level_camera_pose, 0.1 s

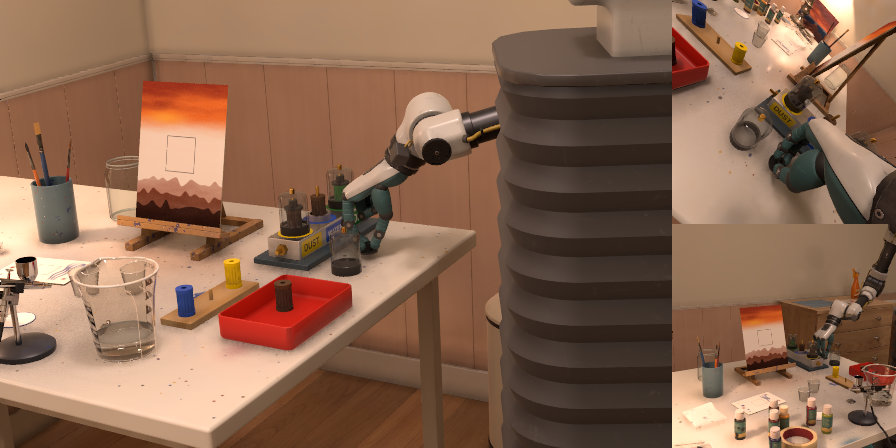R 16 581 1697, 0 100 0, -94 0 34, 4, tips 15 37 123, 24 57 125, 6 56 124, -10 43 56, -22 42 51. Base. Camera 1338, -2 31 95, 100 6 0
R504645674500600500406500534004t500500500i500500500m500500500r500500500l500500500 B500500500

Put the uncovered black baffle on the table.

R504647674500600500406500535000t501513496i498492497m500495498
